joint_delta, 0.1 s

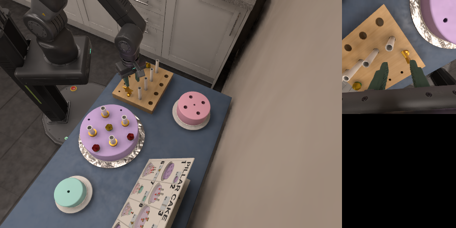R joints 23 31 107 -1 42 38, 389 -209 144, 0 0 -100, -86 -50 1, 40. Torso joints 432. Base. Camera 427 -753 869, 14 46 -88, 99 -9 11

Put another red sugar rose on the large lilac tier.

R421496543506462575500 B500500500
